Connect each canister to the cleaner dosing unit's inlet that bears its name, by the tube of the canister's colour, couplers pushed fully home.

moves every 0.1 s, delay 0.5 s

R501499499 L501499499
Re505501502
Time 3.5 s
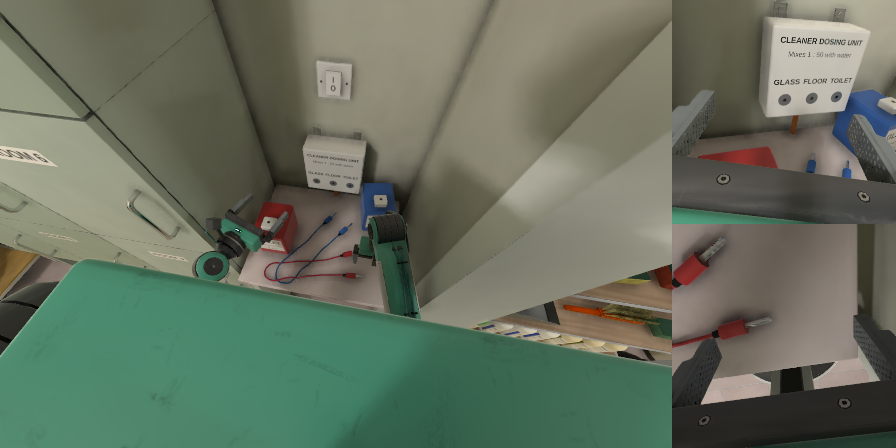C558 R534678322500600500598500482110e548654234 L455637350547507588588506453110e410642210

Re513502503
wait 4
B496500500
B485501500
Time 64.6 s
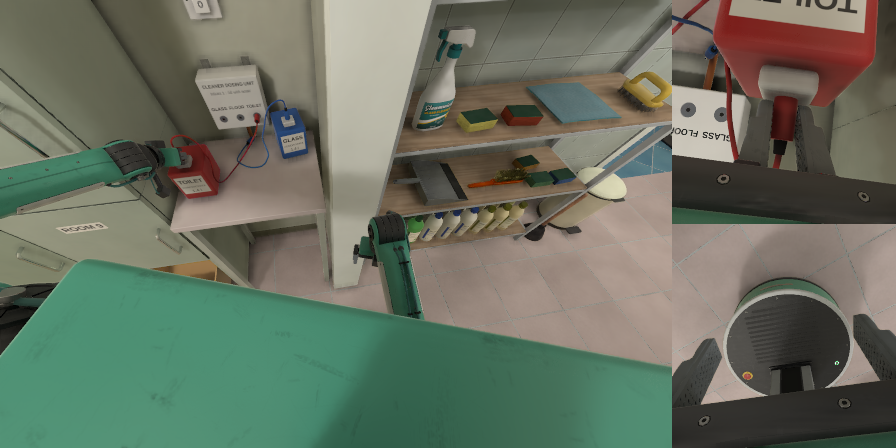C558 R534678321500600500598500482110e552654235 L378634396494564577400500492039e346563275

L502492492500494493500
L503490491500491490500
L503488490501488488500
L504487491501487487500
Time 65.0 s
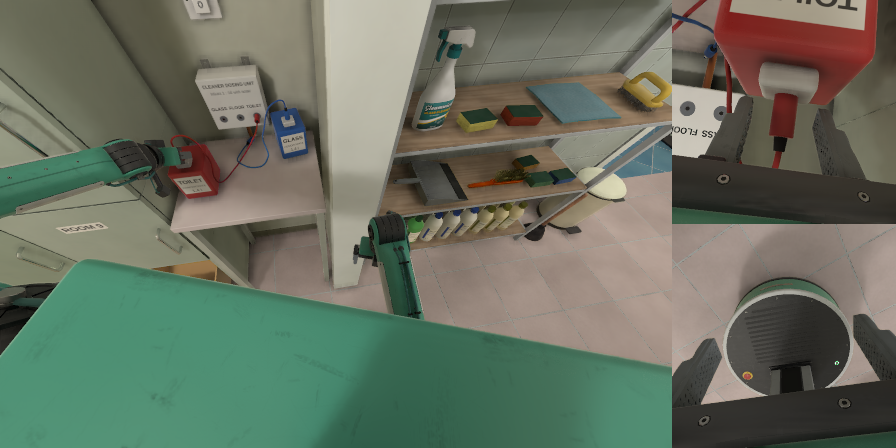C559 R534678321500600500598500482110e552654235 L378633396493563577400501490051e346562275

L505488492501487486500
L505489493501486486486
L504489494501486486500
L505490496501486486500
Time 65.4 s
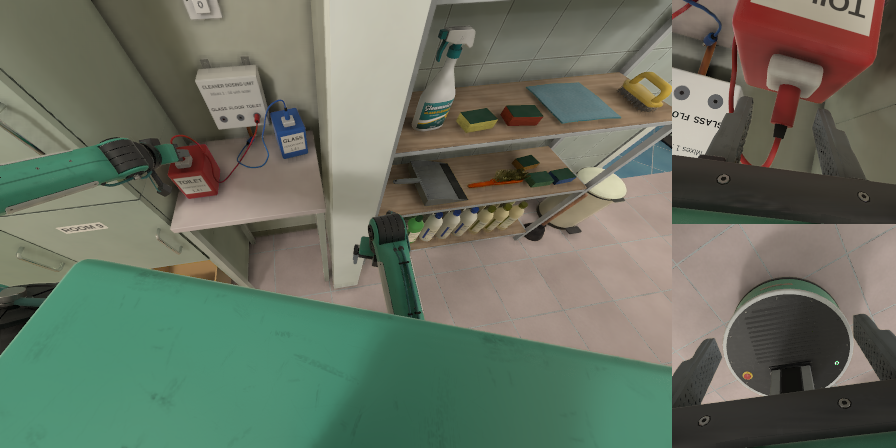C558 R534678321500600500598500482110e552654235 L379630392492564576404515478051e345560272

L506491497501486486500
L506492498501487486500
L506493500501487487500
L506494501501486487500
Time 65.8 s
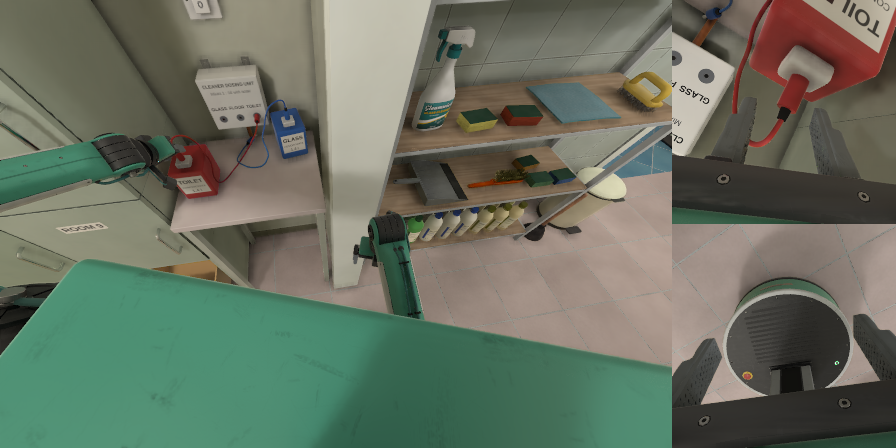C558 R534678321500600500598500482110e551654235 L380625390490565576415534459037e345557271

L507495503501486486500
L507495504501486486500
L507496505501486487500
L507497506501486487500
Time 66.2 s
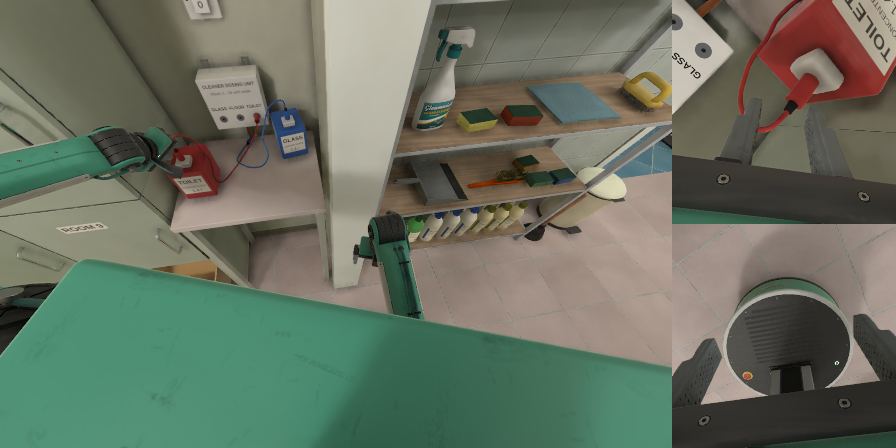C558 R534678321500600500598500482110e551654235 L382622390489566574434551445037e345558271

L508498508501486486500
L508499509501486486500
L508500510501486487500e505509514
L508501511501486487500
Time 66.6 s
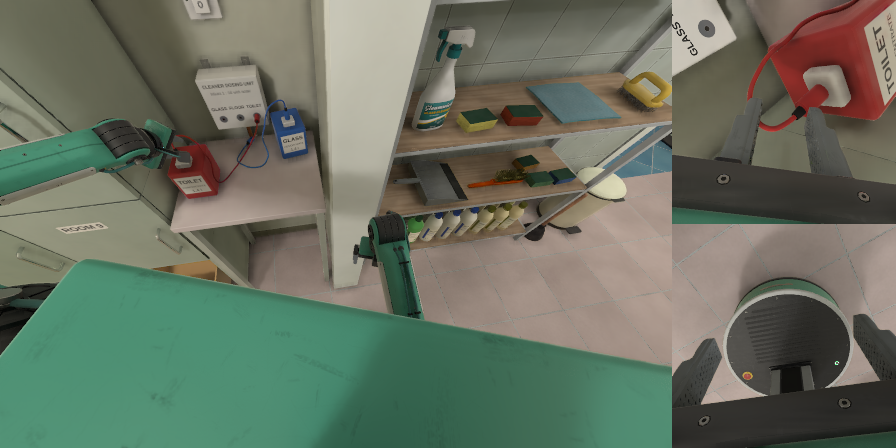C558 R534678321500600500598500482110e551654235 L385621392487568572459563434037e346561274

L509501512501486487500
L509503513501486487500
L509504514501486487500
L509504515501486487500
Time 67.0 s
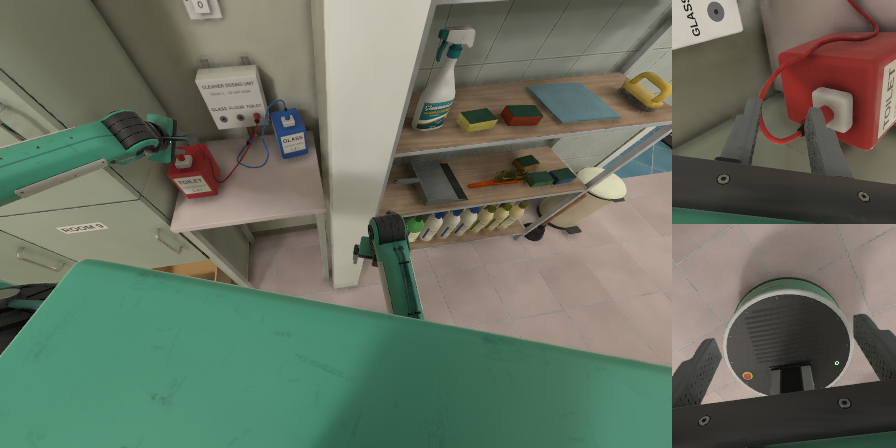C558 R534678321500600500598500482110e551654235 L388621396486570570487569429037e348565279

L509505516501486487500
L509506517502486487500
L509507518502486487500
L509508519502486487500
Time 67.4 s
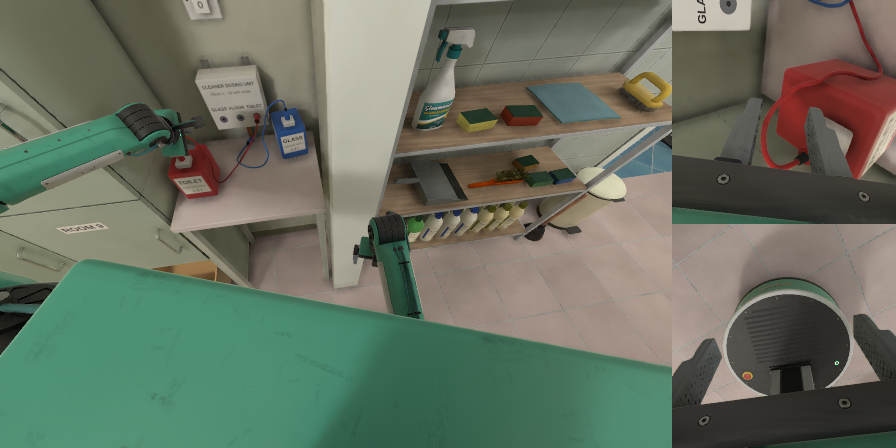C558 R534678321500600500598500482110e551654234 L391623402485572568516570430037e351570286

L509510519501486487500
L509511520501485487500
L509511520502485487500
L509512520502486487500
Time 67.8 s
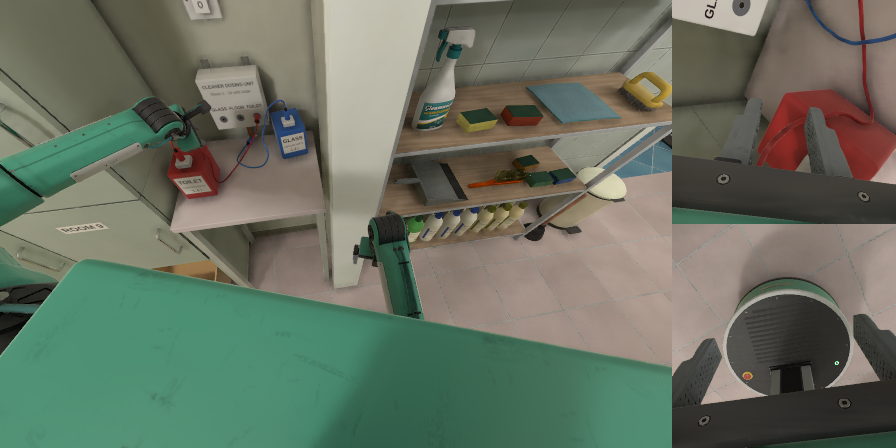C559 R534678321500600500598500482110e551654234 L395626410486573567543565438037e356577293

L508513520502486487500
L508514520502486487500
L508516520503486487500
L507516520503486487500e520514516
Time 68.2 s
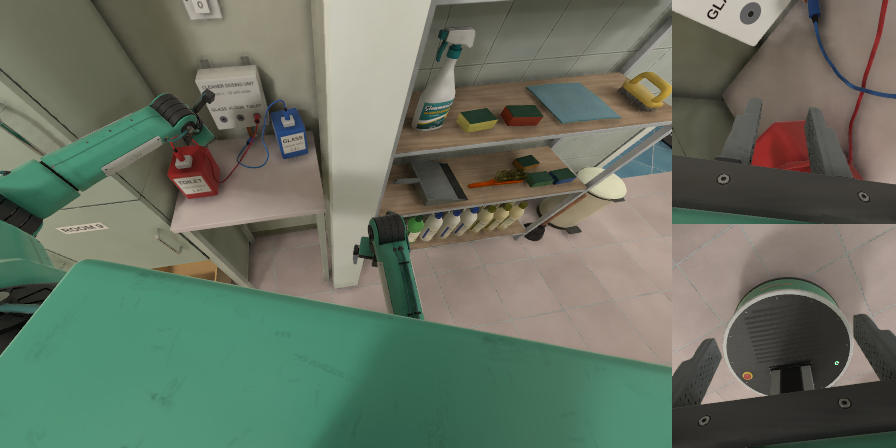C559 R534678321500600500598500482110e551654234 L398631419486575565568555451037e362584301

L507518519502486487500
L506518518502486487500
L506520516503486487500
L504520515503486487500
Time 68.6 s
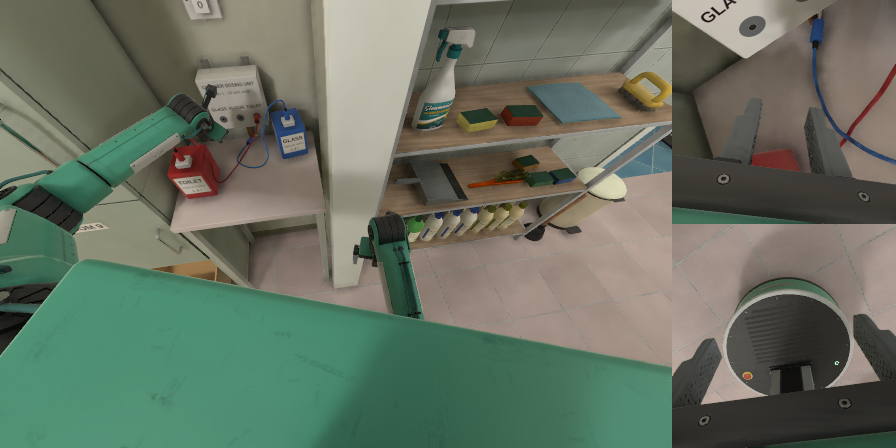C559 R534678321500600500598500482110e551654234 L401638428488576564586540469037e370591307

L503522512503486487500
L502520509503487488500
L501518506503489490500
L500513503502491493500
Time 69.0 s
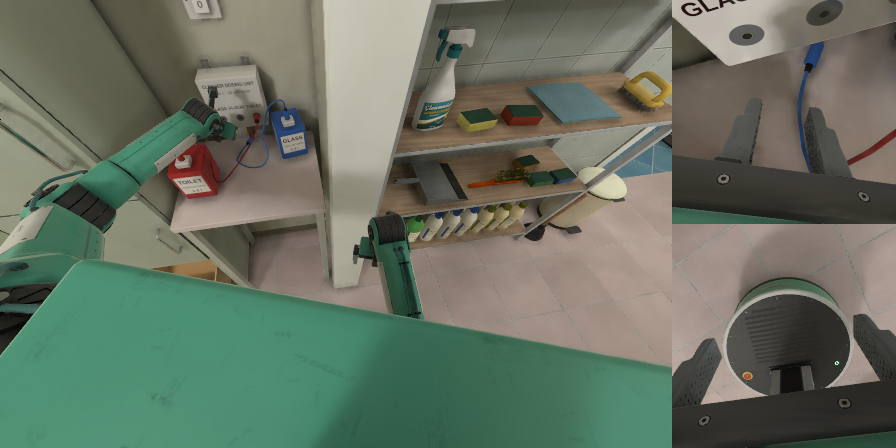C559 R534678321500600500598500482110e551654234 L403647437490576564597523489037e379597313

L500509500501494496500
L500504499501497498500
hold
hold
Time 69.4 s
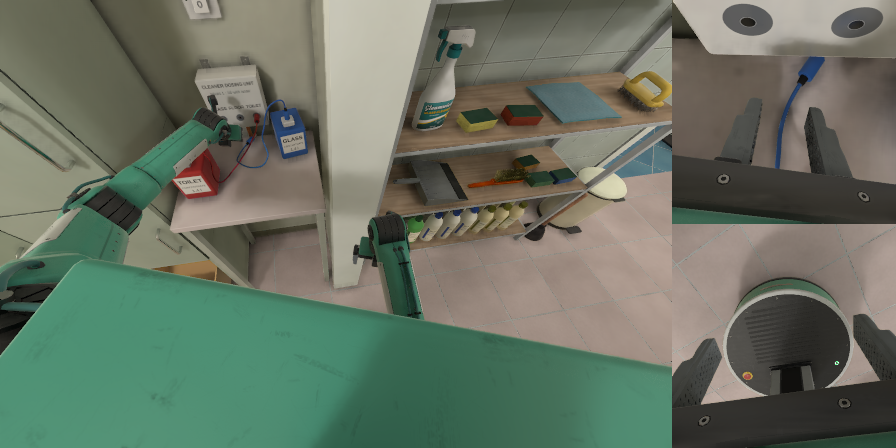C559 R534678321500600500598500482110e551654234 L404656441491575565600505508037e386603315

hold
hold
hold
L500497499
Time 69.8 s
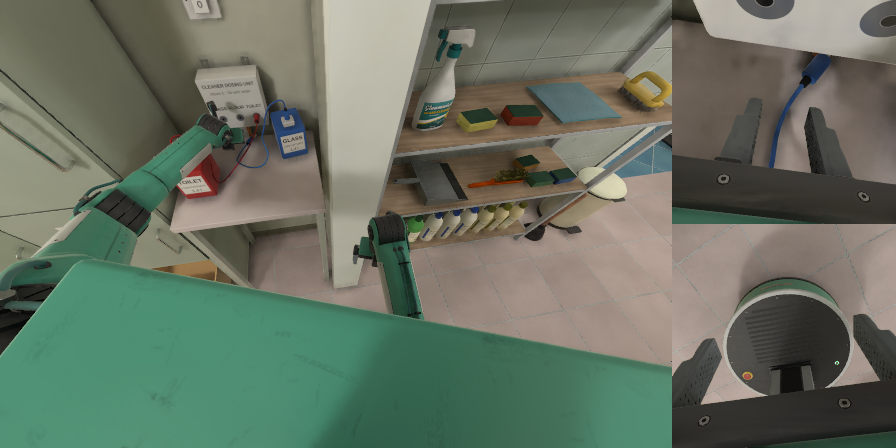C559 R534678321500600500598500482110e551654234 L404659442490575565599501514037e387605316

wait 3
L501502498
L502508498
L502515498
L501520499500500499500
L501520499
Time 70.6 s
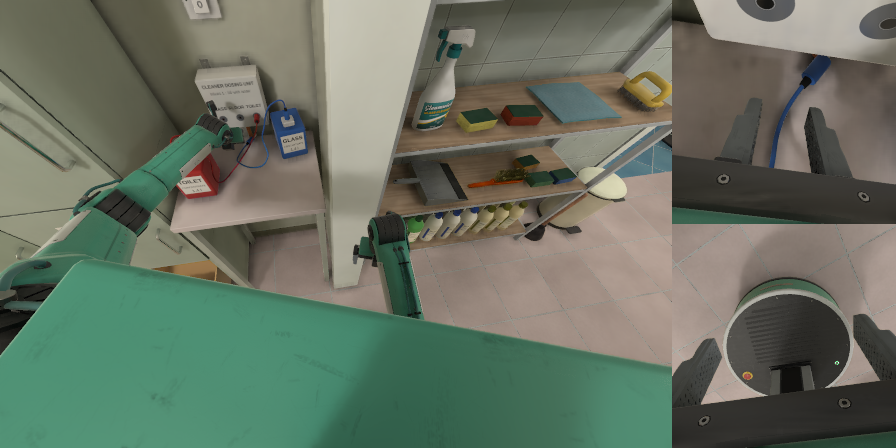C559 R534678321500600500598500482110e551654234 L403659442490575565599501514037e387604316

L501517498
L502513498
L501509498
L501505498
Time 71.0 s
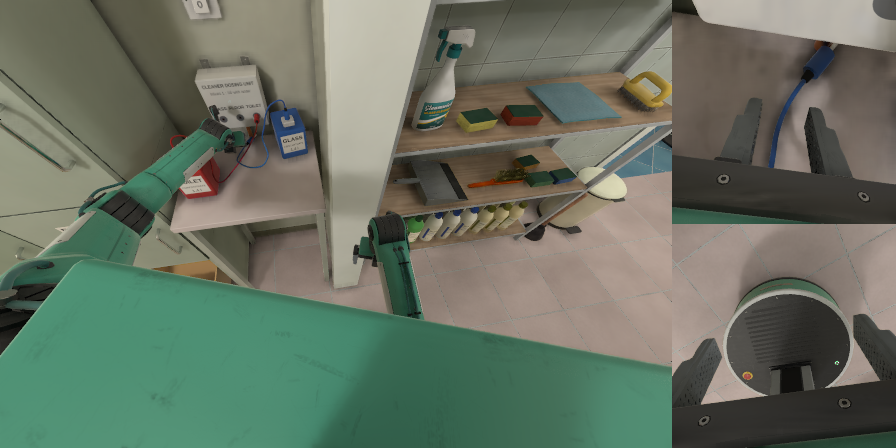C559 R534678321500600500598500482110e551654234 L404665442491575565599500514037e389606316

L501503498
hold
L501499499
L501498499500500500464
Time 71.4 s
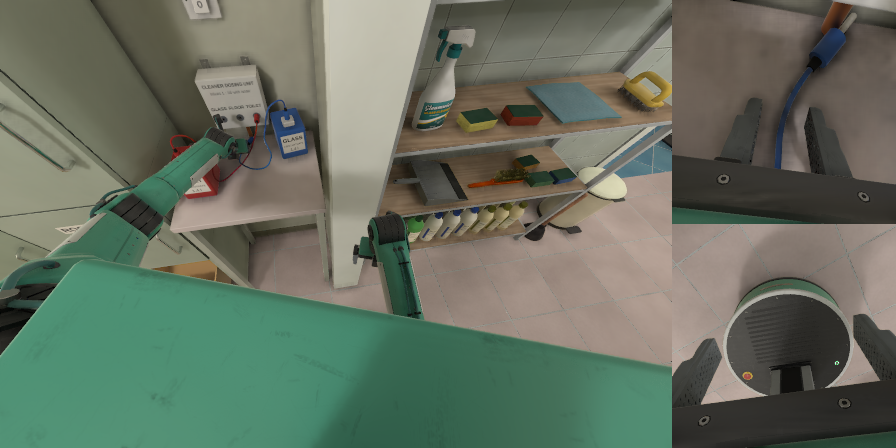C559 R534678321500600500598500482110e551654234 L404672442491575565599500514037e392609316

hold
hold
hold
hold
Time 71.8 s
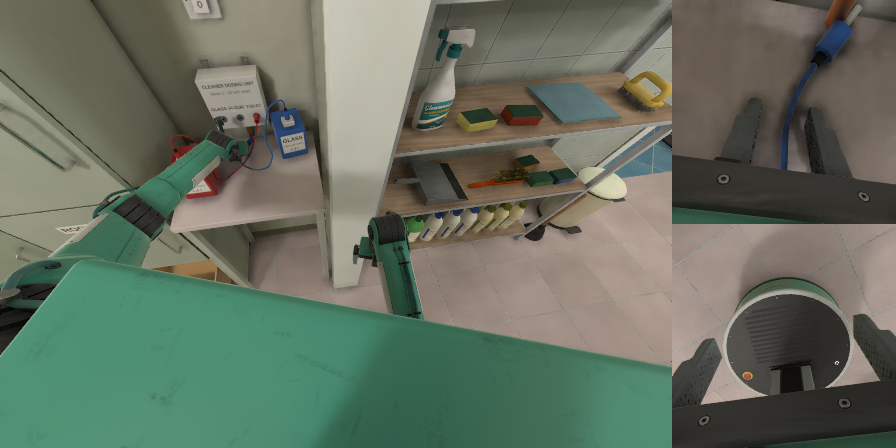C559 R534678321500600500598500482110e551654234 L404673442491575565599500514037e392609316

L502497496
L503496491
L505497484500499500500
L506498479
L508499475500499500500
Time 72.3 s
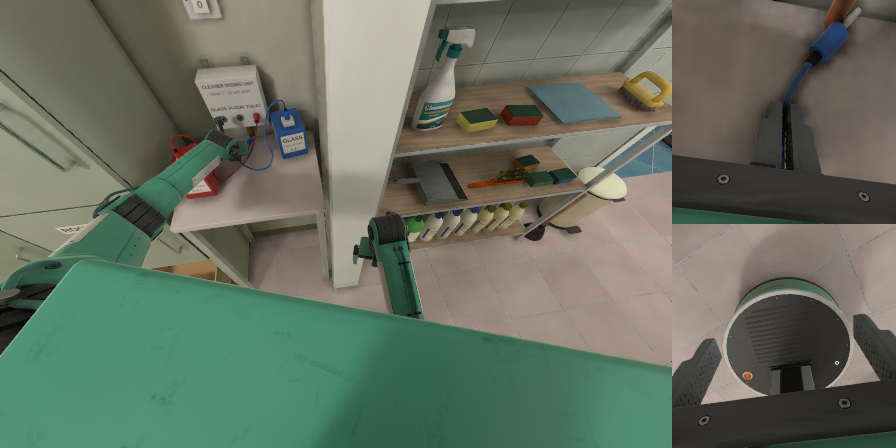C559 R534678321500600500598500482110e551654234 L404673442491575565599500514005e392609316

L508498473500499500500
L509498474500499500500
L508499477500499500500
L506499483500499500500
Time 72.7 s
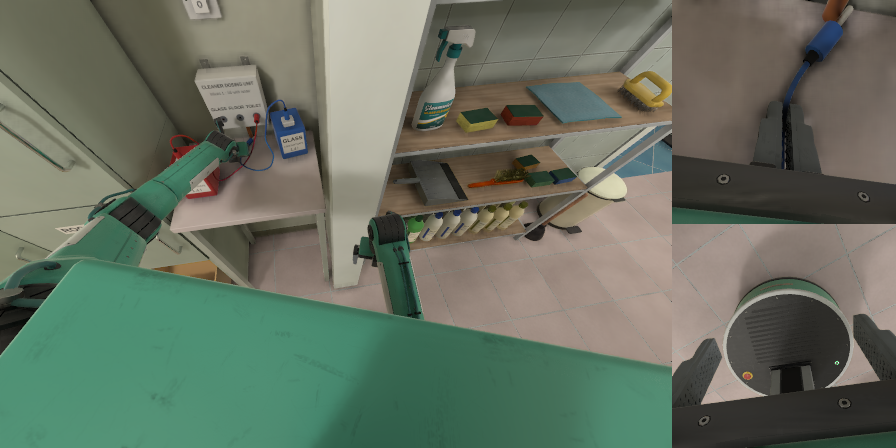C559 R534678321500600500598500482110e551654234 L405672437491575565599500515005e388610312

L503499489500499500531
L502499494
hold
hold
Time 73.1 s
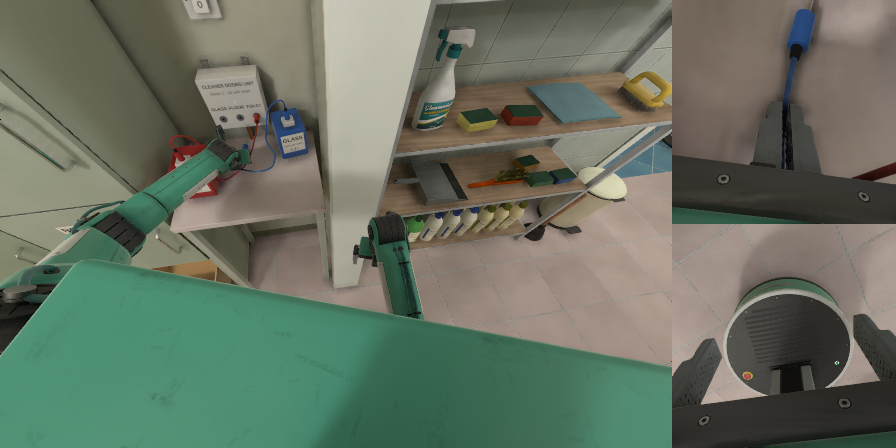C559 R534678321500600500598500482110e551654234 L409672427490575565599500516005e382612305

L501497500500500500515
L501494501500501501500
L501489505501503501500
L501486515502506500500
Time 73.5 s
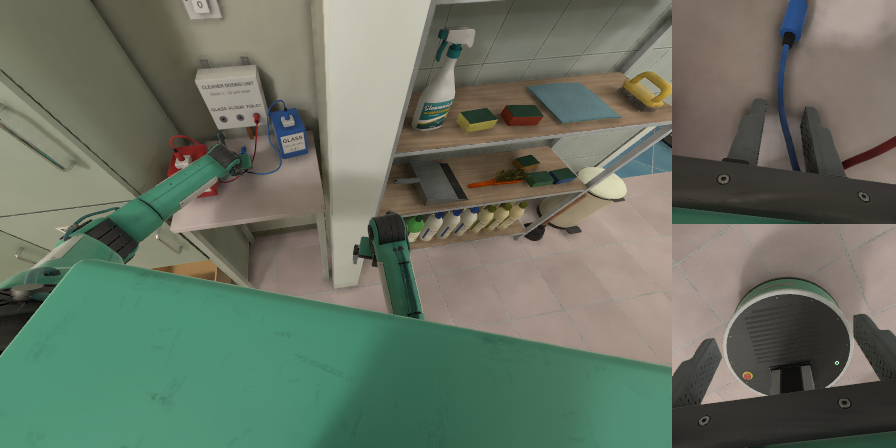C559 R534678321500600500598500482110e551654234 L410672423489575565599500517036e380612303

L500484526502508500500
L500484532502508500500
L500486532503508500500
L500489523503506500500
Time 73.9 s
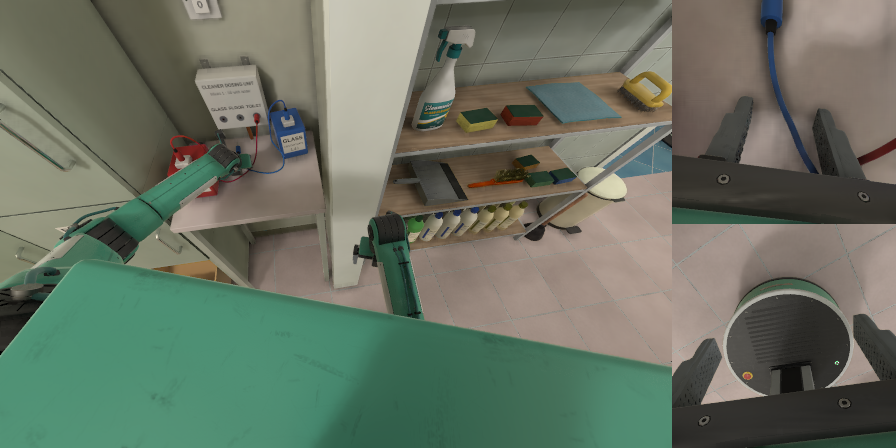C559 R534678321500600500598500482110e551654234 L410671424489575565599500516051e380611303

L500491513502504500500
L500494505
hold
hold
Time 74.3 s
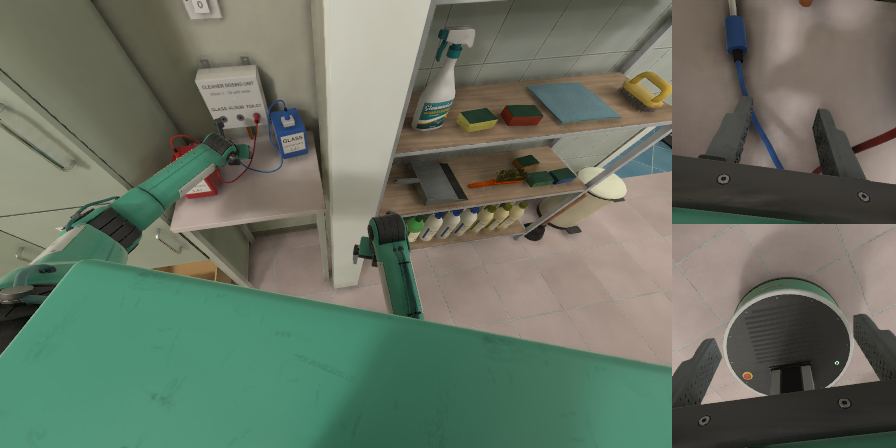C559 R534678321500600500598500482110e551654234 L410665435497573568600500505051e385608311

hold
hold
hold
L501499498
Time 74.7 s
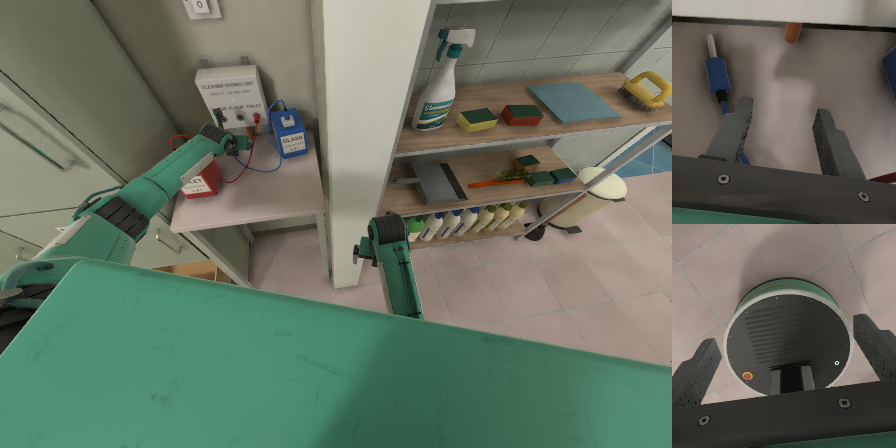C559 R534678321500600500598500482110e551654234 L409663441500572569600500500051e386606313

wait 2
L501499499
hold
L500498499500500500507
L498498501500498500500
L495498504501496500500
L491498508501491501500
L485498513501487501500
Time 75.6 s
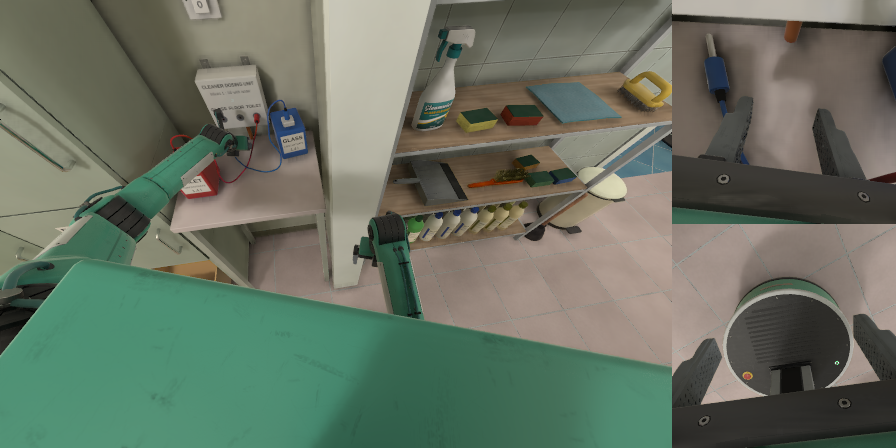C559 R534678321500600500598500482110e551654234 L409663441500572569600500500051e387607313

L480499517502484500500
L477502519502482500500
L478507517502484501500
L482511512501488501500e527491521
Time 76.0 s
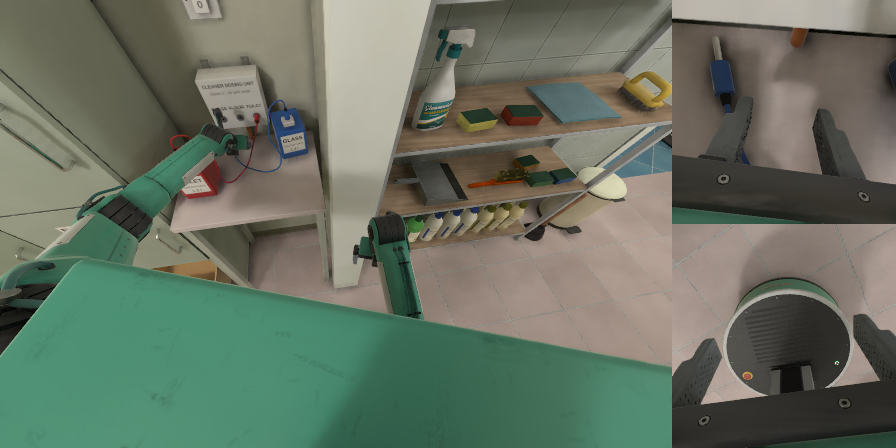C559 R534678321500600500598500482110e551654234 L407663443495572570600500507058e389607315

L489513505501493501500e518491516
L495511500e512493510
L500511497e510497507
L500507498e509497506
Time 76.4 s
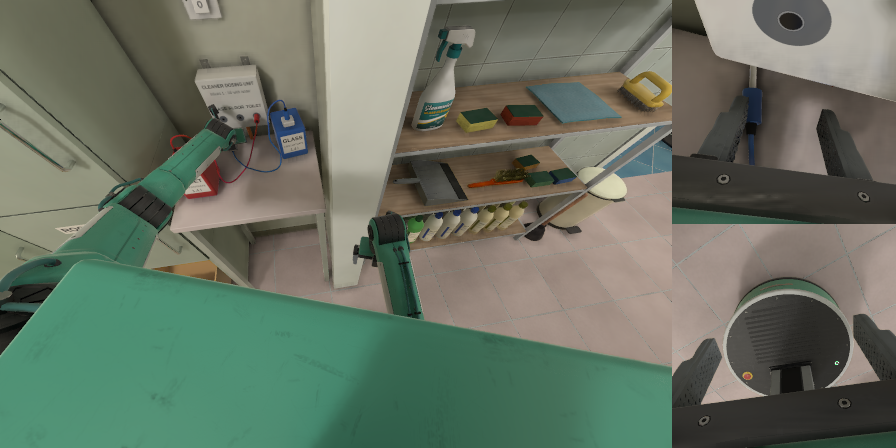C559 R534678321500600500598500482110e551654234 L398665451479570568595500530058e399607322

L500504498
L501501499
L501501498
hold
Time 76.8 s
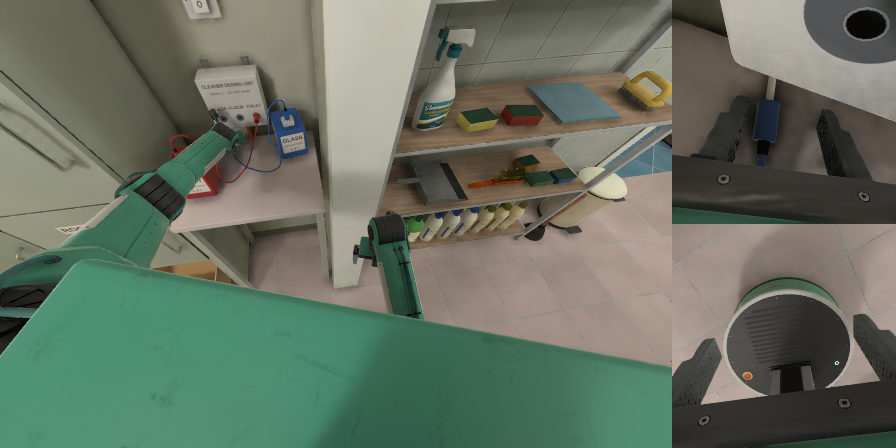C559 R534678321500600500598500482110e551654234 L395671452474569567593500536058e404604326

hold
L501498498500500500460
L501498498500500500460
L501498498500500500460
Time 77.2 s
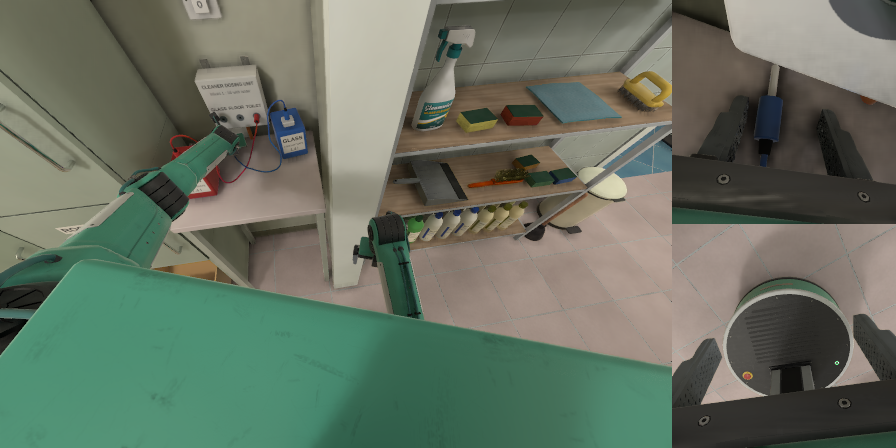C559 R534678321500600500598500482110e551654234 L394673453474569567593500536058e405604327

L501498498500500500476
hold
hold
hold
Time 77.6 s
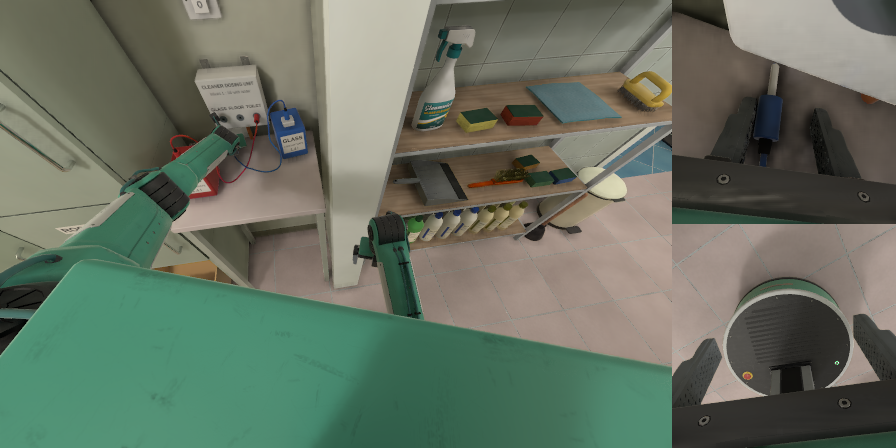C559 R534678321500600500598500482110e551654234 L394673453474569567593500536024e405604327

hold
hold
hold
L501497498
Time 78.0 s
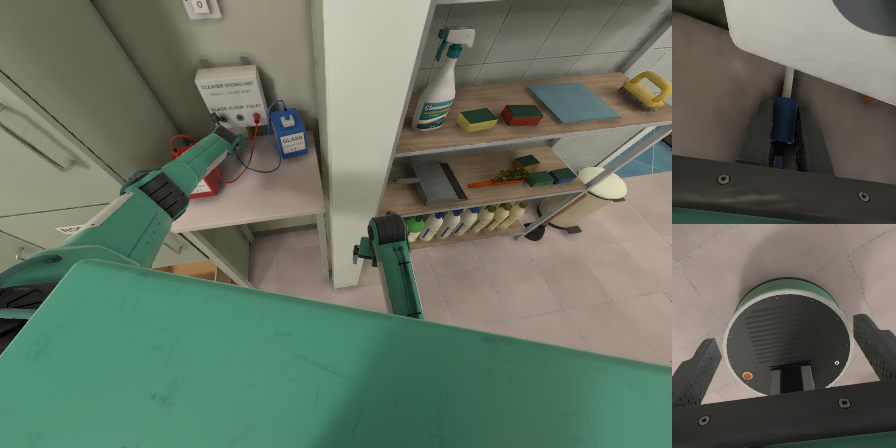C559 R534678321500600500598500482110e551654234 L394673453474570567593500536018e405604327

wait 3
L504496496
L508494493500501500500
L512489489500502500500
L515483485500502500500
L517477479500503500500
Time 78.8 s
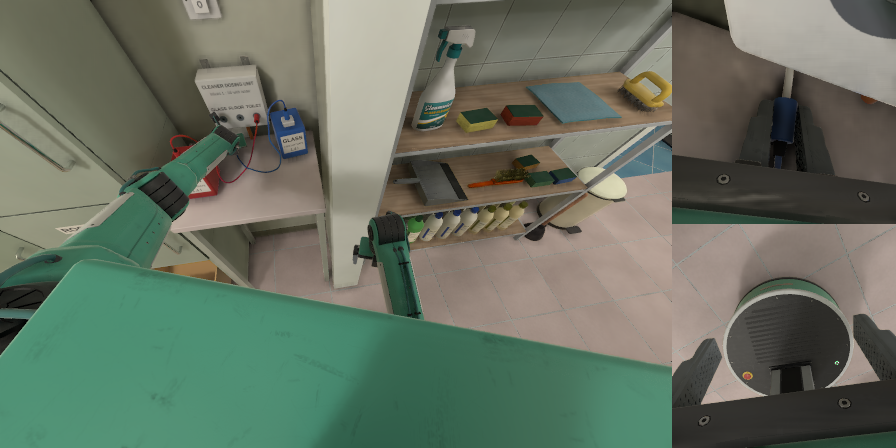C559 R534678321500600500598500482110e551654234 L394673453474570567593500536018e405604327

L516472475500504500500
L512468473500504500500
L508465474500504500500
L503464476500504500500
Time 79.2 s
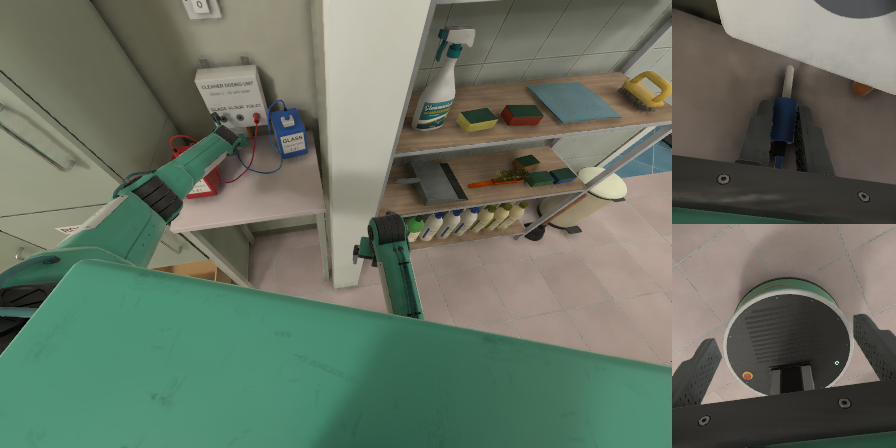C559 R534678321500600500598500482110e551654234 L398670450475570568594500534018e398604323

L499463479500504499500
L496462483499505499500
L494461487499505500500
L493464493500505500500
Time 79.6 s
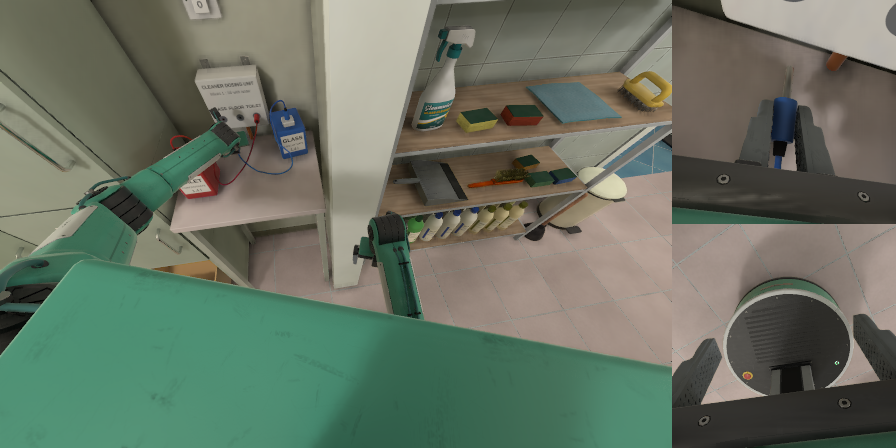C559 R534678321500600500598500482110e551654234 L404658440478569569596500529018e383602314

L494470498500505500500
L495479501
L497487502500502500500
L499494500
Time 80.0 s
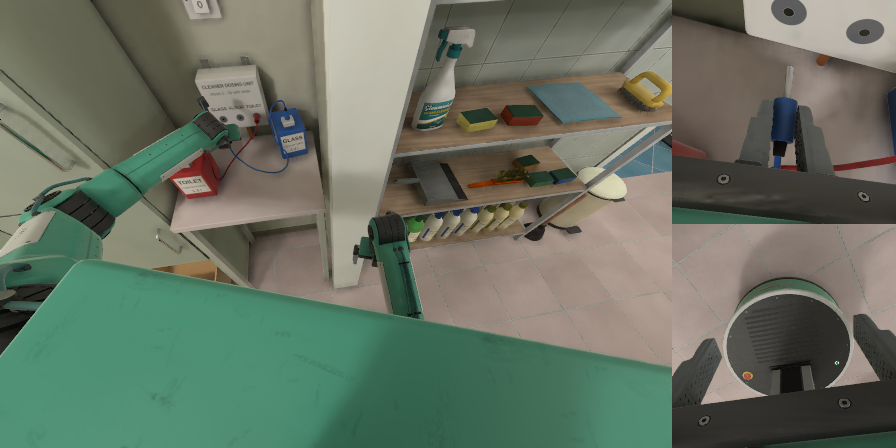C559 R534678321500600500598500482110e551654234 L403643432483570570597500523018e372594308

hold
hold
hold
hold
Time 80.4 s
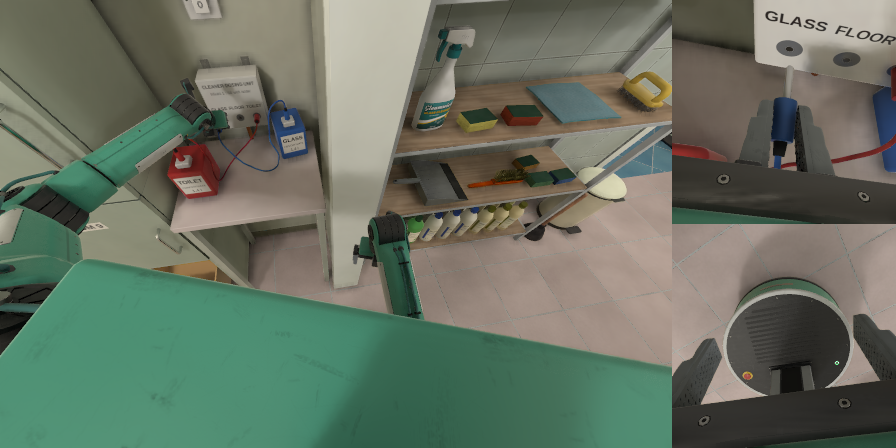C559 R534678321500600500598500482110e551654234 L400632431487570570598500518018e369590307

hold
L502499500
hold
hold
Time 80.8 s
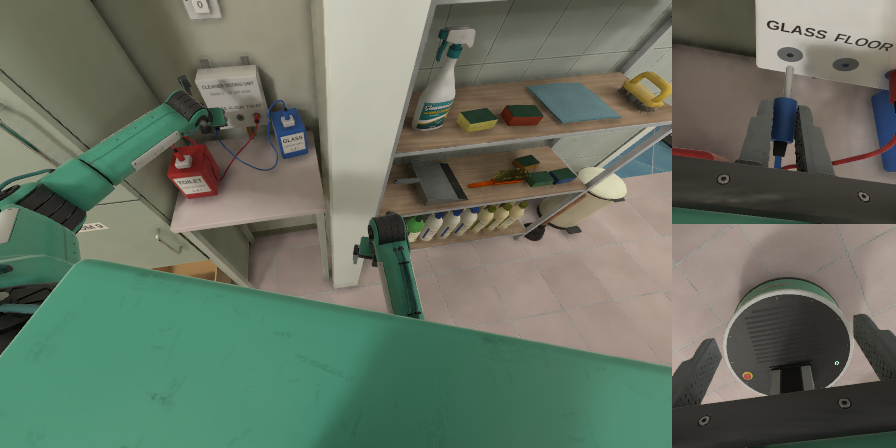C559 R534678321500600500598500482110e551654234 L400632431488570571599500517018e369590307

hold
L500502500
L500505503
L499510506
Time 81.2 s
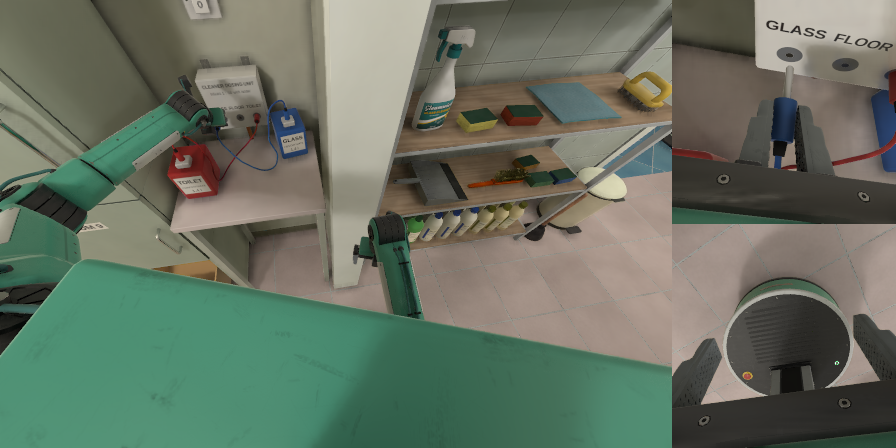C559 R534678321500600500598500482110e551654234 L400632432488570571599500517018e369590307

L499513509
L499513510
L499510510
L498505509
L499501508
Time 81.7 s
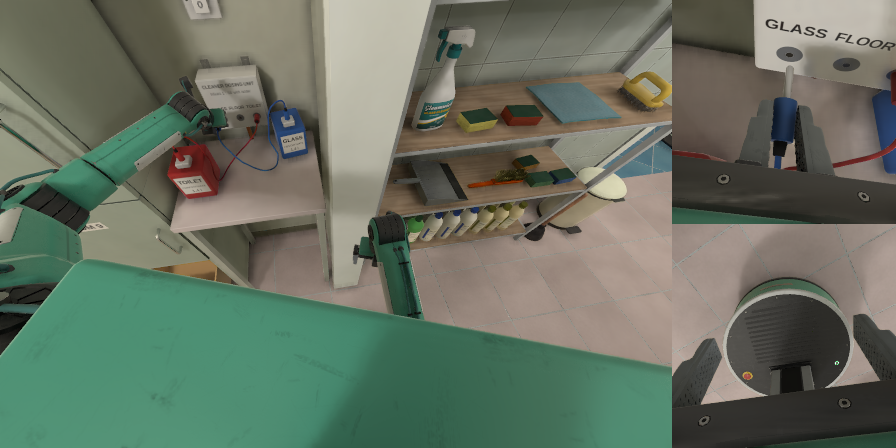C559 R534678321500600500598500482110e551654234 L400634433488570571599500517018e371591308

L499498508
L500498508
L499499507
L499499507
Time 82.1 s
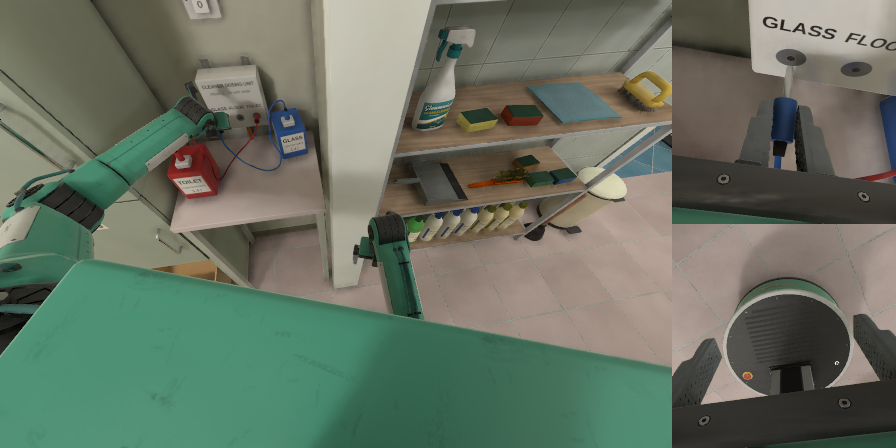C559 R534678321500600500598500482110e551654234 L399640438488570570599500517018e375593311

L499499505
L499499504
hold
hold
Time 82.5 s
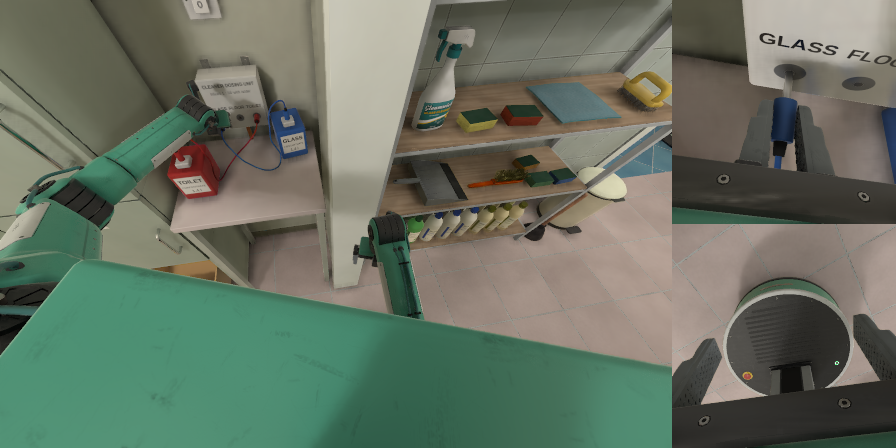C559 R534678321500600500598500482110e551654234 L398640442488570570599500517017e378594314

hold
hold
L499499502
L499500504
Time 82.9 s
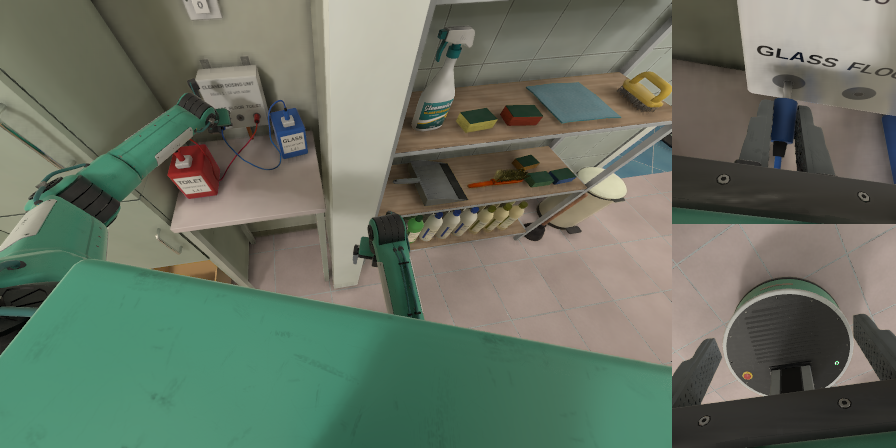C558 R534678321500600500598500482110e551654235 L398640444488570570599500516018e379594316

L499500507
L498500511
L497501514502499500500
L496502516
L496502515
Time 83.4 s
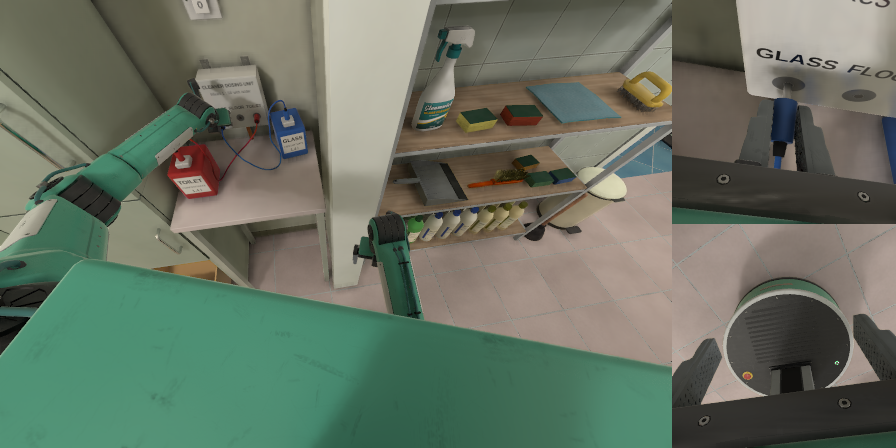C558 R534678321500600500598500482110e551654235 L398640444488570570599500516018e379594316

L496502514
hold
L497501508501500500500
L497501508500500500500
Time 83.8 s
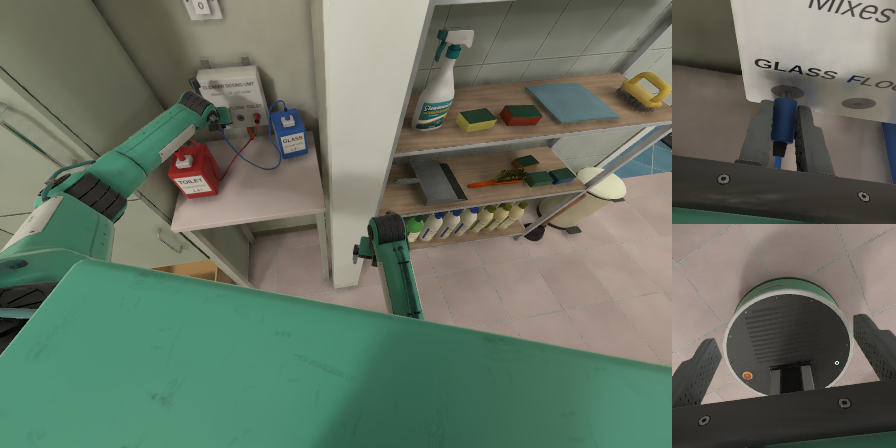C558 R533678322500600500598500482110e551654236 L397640448488570570599500517019e382594320

L497500508500500501500
hold
hold
L498500505
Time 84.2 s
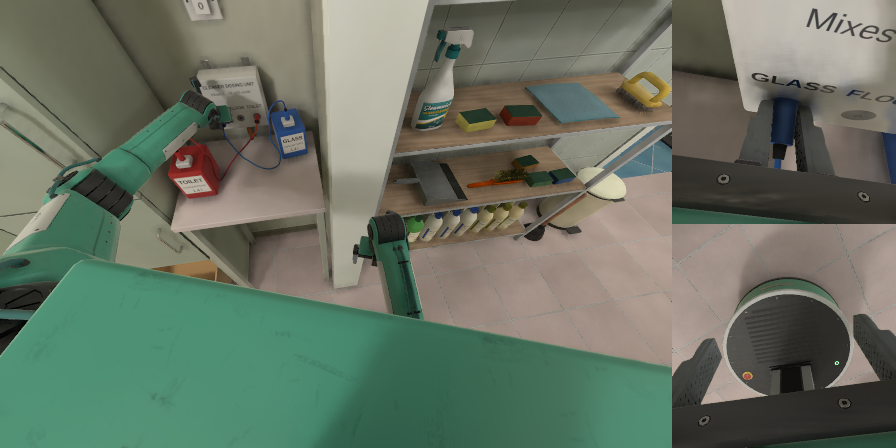C558 R533678322500600500598500482110e551654236 L397640450488570571599500517018e383594321

L499499502501500500500
L501499499
L502498497
L502498496
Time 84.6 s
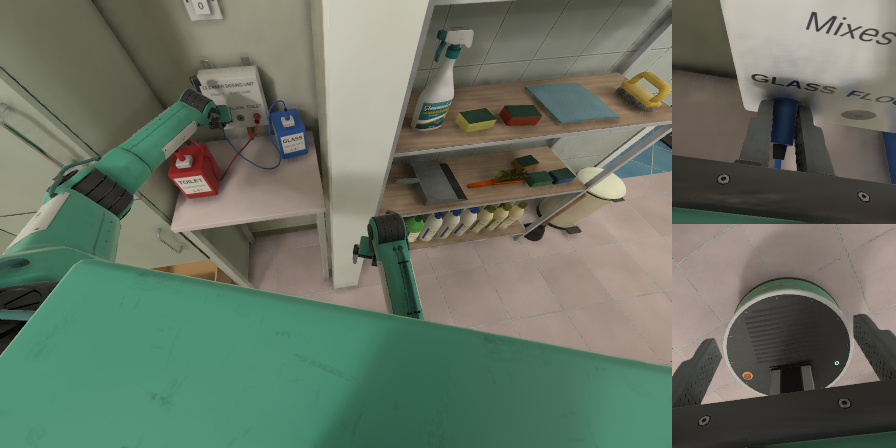C558 R533678322500600500598500482110e551654236 L397640450488571570599500517018e383594321

hold
hold
hold
L502498496500500500532
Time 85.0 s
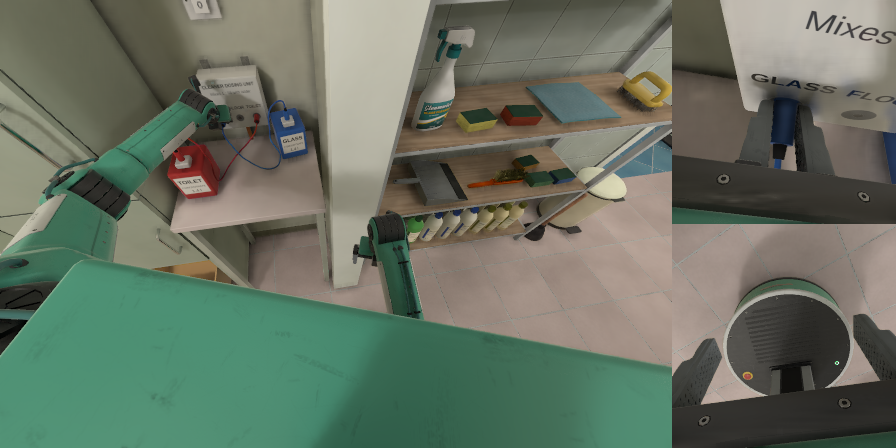C559 R534678321500600499598500482110e551654234 L397640448488571570599500517018e382593318

hold
hold
hold
L501498499
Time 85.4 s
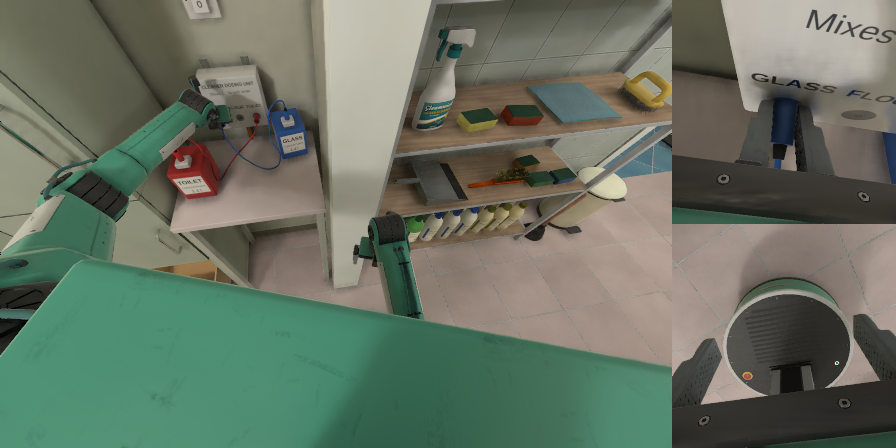C559 R534678321500600500598500482110e551654234 L397640447488570570599500517018e382594318

L502493495
L503485489
L504474479e481488488
L505465470
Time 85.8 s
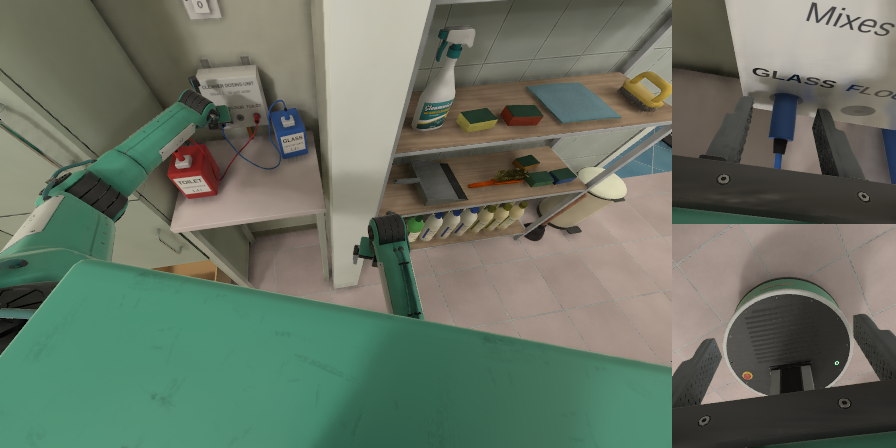C559 R534678321500600500598500482110e551654234 L397640447488570570599500517050e382594318

L506461465
L507463465
L506471474
L504482483
